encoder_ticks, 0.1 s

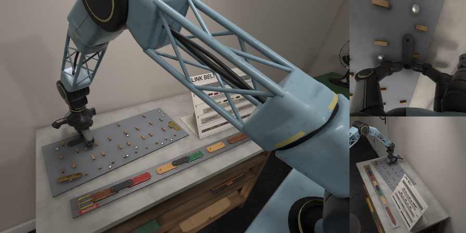R joints -12 62 -4 77 4 31 7, 893 145 16, 17 1 -98, 98 2 17, 19, tips 0 -23 158, 30 124 157, 0 19 160, -30 125 157. Torso joints 551. Camera 161 298 633, 57 -57 -59, -67 -74 6
1906,2754,2006,2921,2091,2406,2129,19,0,-23,158,30,124,157,0,19,160,-30,125,157,551

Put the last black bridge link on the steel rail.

1906,2753,2006,2921,2091,2406,2129,3,0,-20,156,30,116,163,0,12,157,-30,117,164,551
